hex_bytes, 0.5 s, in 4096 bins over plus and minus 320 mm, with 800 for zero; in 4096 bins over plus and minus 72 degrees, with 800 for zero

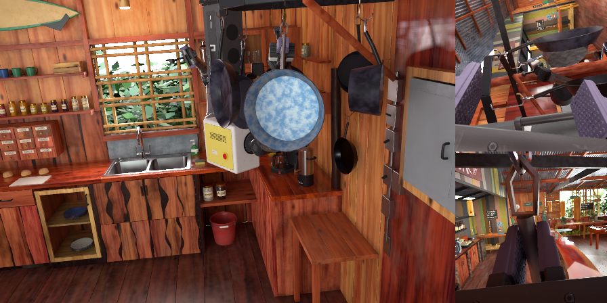R 201 45 1430, -2 -46 -89, -99 -9 7, 16. L -221 107 2105, 6 3 -100, 37 93 5, 94. Base. Camera 1352, -2 30 95, 100 7 0

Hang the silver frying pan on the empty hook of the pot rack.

7F77FE7F38038027F7868800800800800800800000800800800
